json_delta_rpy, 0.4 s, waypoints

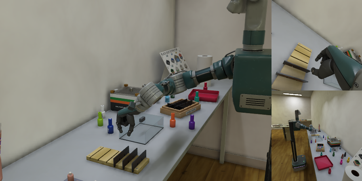R 529 124 1013, 9 -3 -100, 96 -25 10, 14, tips 15 27 124, 15 67 126, 7 43 74, -10 40 66, -22 39 59. Base. Camera 108 1100 1488, 34 -90 -27, -94 -35 -2

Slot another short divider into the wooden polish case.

{"arm": {"position": {"x": 4.4, "y": 37.0, "z": -39.3}, "rotation": {"roll": 0.0, "pitch": 0.1, "yaw": -2.0}, "thumb": {"thumb_x": 0.0, "thumb_y": 0.2, "thumb_z": 0.0}, "index": {"index_x": -0.2, "index_y": -0.3, "index_z": 0.0}, "middle": {"middle_x": 0.0, "middle_y": 0.1, "middle_z": 0.2}, "ring": {"ring_x": -0.1, "ring_y": 0.0, "ring_z": -0.1}, "little": {"little_x": 0.3, "little_y": -0.1, "little_z": 0.0}}, "base": {"forward": 0.0, "left": -0.2, "turn_left": 0.0}}
